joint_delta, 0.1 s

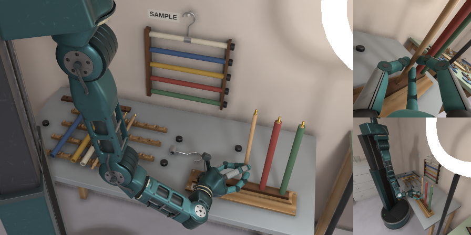R joints 26 1 57 96 -81 -32, 511 11 824, 97 23 0, 23 -97 -1, 16, tips 0 -13 155, 15 9 153, -15 9 153. Torso joints 694. Base. Camera 43 -745 1759, 23 73 -64, 96 -28 2

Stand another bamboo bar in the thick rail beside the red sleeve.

R500507478503499485485t500523487i488493494m512493494 B500500500
